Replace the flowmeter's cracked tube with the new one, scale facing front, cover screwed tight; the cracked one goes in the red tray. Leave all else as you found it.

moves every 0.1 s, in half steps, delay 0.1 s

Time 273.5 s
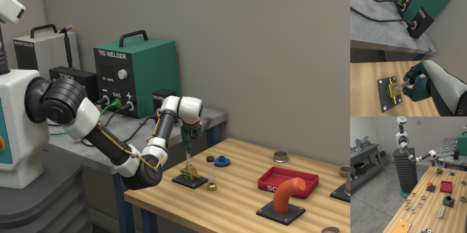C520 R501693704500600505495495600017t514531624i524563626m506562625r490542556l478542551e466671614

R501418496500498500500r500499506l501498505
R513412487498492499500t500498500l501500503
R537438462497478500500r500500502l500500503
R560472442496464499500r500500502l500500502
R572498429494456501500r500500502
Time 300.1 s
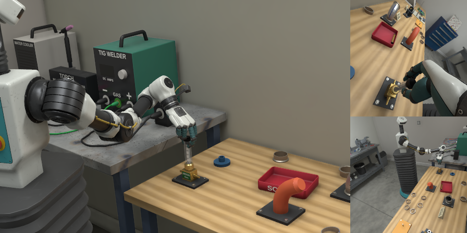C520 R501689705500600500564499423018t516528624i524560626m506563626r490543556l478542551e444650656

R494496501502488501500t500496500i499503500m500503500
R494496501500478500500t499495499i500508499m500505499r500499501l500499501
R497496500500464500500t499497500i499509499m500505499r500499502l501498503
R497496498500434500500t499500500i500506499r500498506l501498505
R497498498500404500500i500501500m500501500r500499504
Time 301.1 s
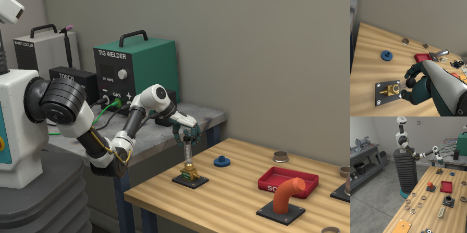C520 R501689705500600500596500526030t515524624i524569625m506569625r490540565l478539557e439671636

R497496498500384500500l500500502
R496496499502382501500
R497496498502382501500
R497496498500382500500l501500500
R497494498500382500500
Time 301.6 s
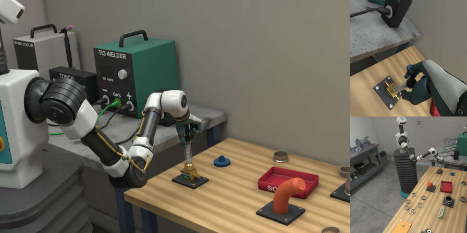C520 R500689704501600500531500595030t515524624i524569625m506569625r490540566l478539560e455674620

R497494498499382502500
R498496496500382503500
R500496497500384503500
R500494497500386503500
R498494499499394502500
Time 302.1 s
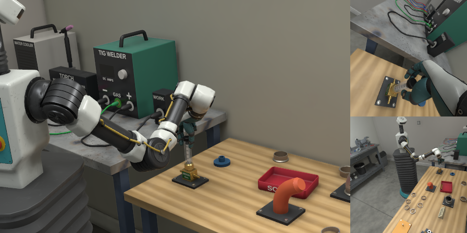C520 R500689704501600500438501578030t515524624i524569625m506569625r490540566l479539559e471662623

R497494498500404500500
R497494498500418500500
R495494496500434500500
R495494496500452500500
hold
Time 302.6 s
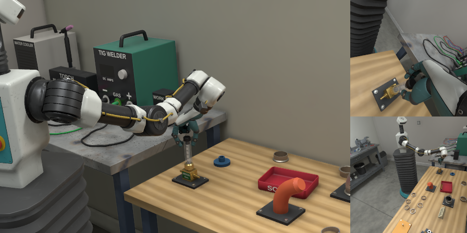C520 R500689704500600500402500519030t515524624i524569625m506569625r490540566l479539559e471643644

hold
hold
R497498498498500499500
hold
hold
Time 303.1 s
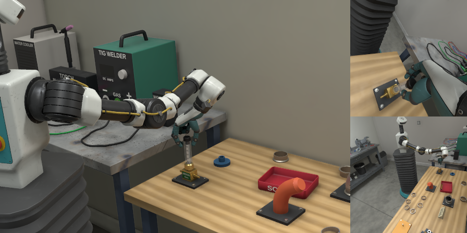C520 R501689704500600500401500512030t515524624i524569625m506569625r490540566l479539559e471637648

R494494498501502498500t500501500i500498500m500498500
R495494496501504498500t500504500i500495500m500496500
R496496495500506500500m500496500
R498496496500510500500t500504500i500495500m500496500
R497496498500520500500t500498500i500495500m500496500
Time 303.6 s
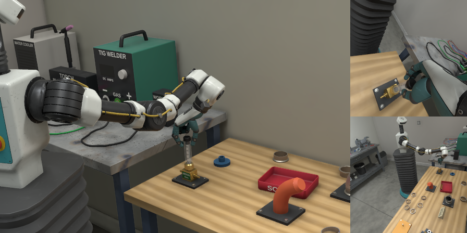C520 R500689704500600500401500515023t514527624i524565625m506565625r490540566l479539559e471639647

R496496499500534500500i500495500m500496500
R497498498500556500500i500495500m500501500
R497498498501574498500i500494500
R500498497503590500500t501507499i499497499m500496499
R498496499502602501500t502515496i498494497m499491497r500500497l500500498
